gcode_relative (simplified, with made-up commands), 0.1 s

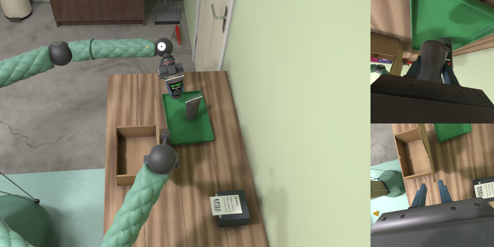R 749 -449 271, 16 42 -89, 93 -36 0, 30. L 1021 -38 112, -5 -80 -60, 99 -13 9, 48. Base. Camera 469 -1050 1382, 32 52 -80, 89 -45 6

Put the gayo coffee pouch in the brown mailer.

T2 G91 G1 X-26.8 Y0.4 Z6.1 A1.1 B-4.4 C-2.1 S46.8
